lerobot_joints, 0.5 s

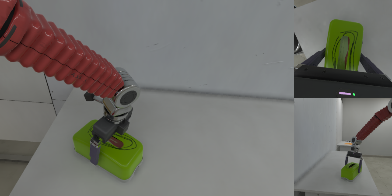R joints -48 36 98 15 50 66, 359 465 52, -18 10 -98, 48 88 1, 128. Camera 464 55 585, 2 79 -61, 100 3 8
{"j1.pos": -48.4, "j2.pos": 35.9, "j3.pos": 97.9, "j4.pos": 15.5, "j5.pos": 49.7, "j6.pos": 66.3, "grip.pos": 100}

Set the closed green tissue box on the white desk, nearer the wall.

{"j1.pos": -48.3, "j2.pos": 35.9, "j3.pos": 97.8, "j4.pos": 15.5, "j5.pos": 49.8, "j6.pos": 66.3, "grip.pos": 93}
